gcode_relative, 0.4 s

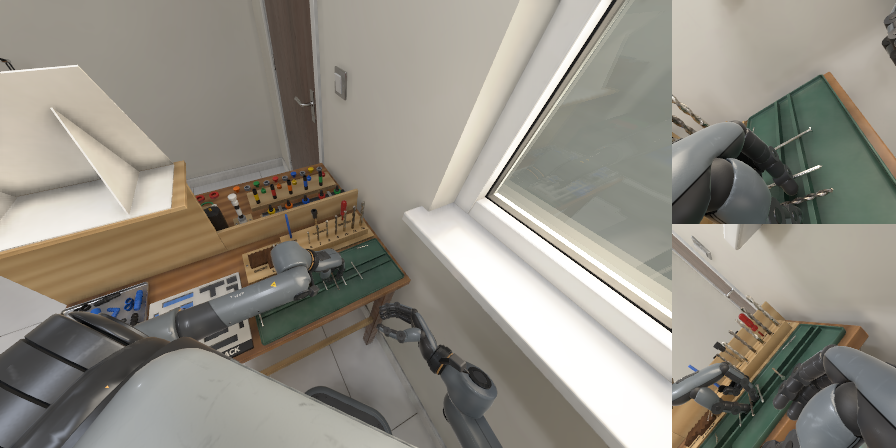R 363 -19 57, -9 98 -17, 99 6 -16, 30, tips 17 23 123, 26 70 125, 6 70 124, -15 70 121. L 453 156 23, 4 -7 -100, -86 51 -7, 2, tips 17 -33 124, 25 -59 125, 6 -44 75, -13 -40 67. Base. Head 20 48. Camera 124 27 665, 63 23 -74, 34 -94 0

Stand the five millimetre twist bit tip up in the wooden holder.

T1 G91 G1 X0.0 Y0.0 Z0.0 A0.0 B0.0 C0.0 S30.7
T2 G91 G1 X0.0 Y0.1 Z-2.7 A0.0 B0.1 C1.8 S0.0
T2 M100 (thumb) 0.0 -5.3 -0.2
T2 M100 (index) 0.1 5.2 -0.1
